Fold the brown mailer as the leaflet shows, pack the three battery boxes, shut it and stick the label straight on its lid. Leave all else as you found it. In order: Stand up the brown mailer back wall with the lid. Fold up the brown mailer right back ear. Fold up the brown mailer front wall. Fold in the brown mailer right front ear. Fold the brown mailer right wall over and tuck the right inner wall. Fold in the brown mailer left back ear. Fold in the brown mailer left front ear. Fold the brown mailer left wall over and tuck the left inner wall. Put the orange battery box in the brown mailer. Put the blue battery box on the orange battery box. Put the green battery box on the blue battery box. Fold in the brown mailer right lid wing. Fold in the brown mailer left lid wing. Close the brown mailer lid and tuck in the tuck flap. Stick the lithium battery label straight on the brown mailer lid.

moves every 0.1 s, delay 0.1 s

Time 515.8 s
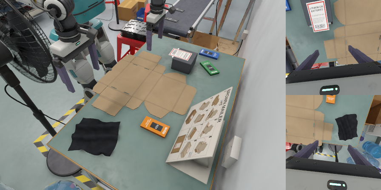C549 R442614369500600500451500413128e372521381 L514636463500600500451500413128e511579537

hold
R500497500 L500497500
R500490500e500491500 L500490500e500491500
R500483500e500482500 L500483500e500482500
R500480500e501478500 L500480500e500479500
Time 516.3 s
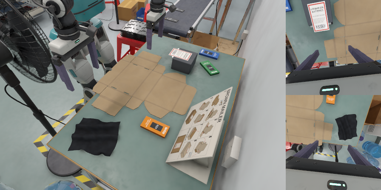C549 R442610369500600500451500413128e372517381 L514631462500600500451500413128e511575537

R500484500e501482500 L500483500e500482500
R500490500e500489499 L500490500e500489500
hold
hold
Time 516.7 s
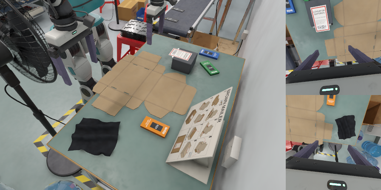C549 R442605369500600500451500413128e372512381 L514626462500600500451500413128e510570537

hold
hold
B500500501
B502500510
B505500525
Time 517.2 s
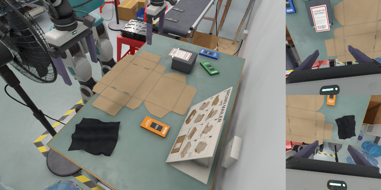C549 R443605369500600500452500412128e374512381 L515626463500600500452500412128e510570538

R502500500 L501501501 B508500541
B510501554
R502500501 L501500501 B512501563
L501500501 B513501568
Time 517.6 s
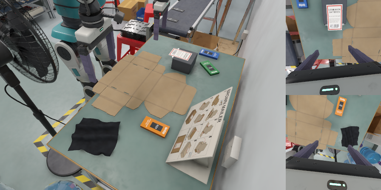C549 R469605376500600500466500406128e398512376 L525626480500600500466500406128e509570553

B513500568
B512500563
B510501554
B508501541
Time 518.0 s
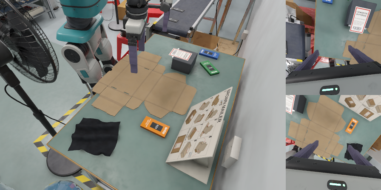C549 R498605389500600500485500401128e429512376 L533627502500600500485500401128e504570571

B505500526
R499500499 L499499499
R498500498 L499499498
hold
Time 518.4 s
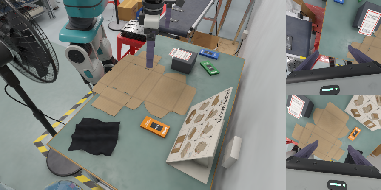C549 R504605393500600500489500401128e436512377 L534626507500600500489500401128e502570574

hold
hold
hold
hold
R493489481497496498493 L490499479497507497492
